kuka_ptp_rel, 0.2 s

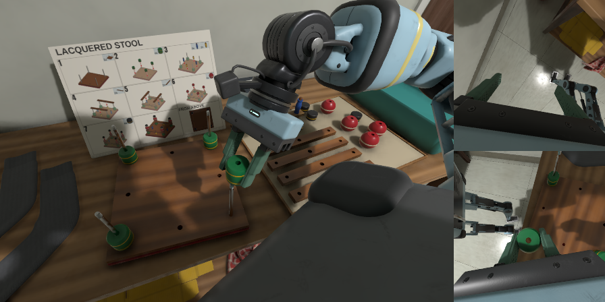R joints 123 72 -78 135 -63 74 -33, 349 -198 184, -5 50 -87, 100 10 0, 40. L joints -18 72 71 118 89 -114 12, 303 548 156, 0 0 -100, 0 -100 0, 110. Torso joints 364. Base. Head -39 47. Camera 191 -50 465, 53 -43 -73, -63 -78 0

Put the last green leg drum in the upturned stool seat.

R: PTP_REL {A1 -1.03, A2 -1.43, A3 -0.58, A4 0.27, A5 -2.36, A6 -1.41, A7 0.98}
R: GRIP(30.3)
